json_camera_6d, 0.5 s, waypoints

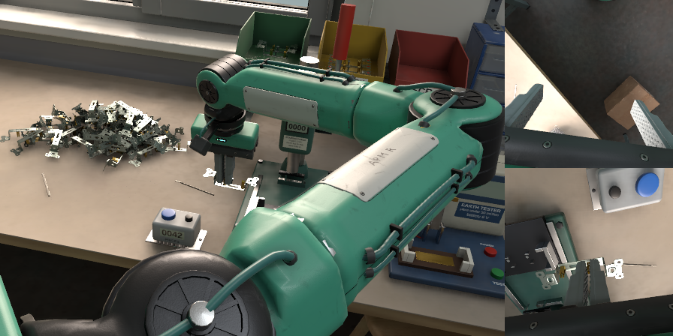R -52 15 950, -4 74 67, -97 -18 14, 4. L -510 -123 530, -7 85 53, -83 25 -51, 110. Camera 631, 7 -84 -53
{"right": {"position": [-0.052, 0.015, 0.950], "rotation": [-0.227, 0.649, -0.726, -0.973, -0.183, 0.140], "gripper": 0.004}, "left": {"position": [-0.510, -0.123, 0.530], "rotation": [0.559, 0.474, -0.681, -0.826, 0.245, -0.508], "gripper": 0.110}}

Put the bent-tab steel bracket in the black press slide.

{"right": {"position": [0.042, 0.041, 0.945], "rotation": [-0.203, 0.654, -0.728, -0.978, -0.166, 0.124], "gripper": 0.000}, "left": {"position": [-0.511, -0.122, 0.530], "rotation": [0.559, 0.474, -0.680, -0.826, 0.245, -0.508], "gripper": 0.110}}
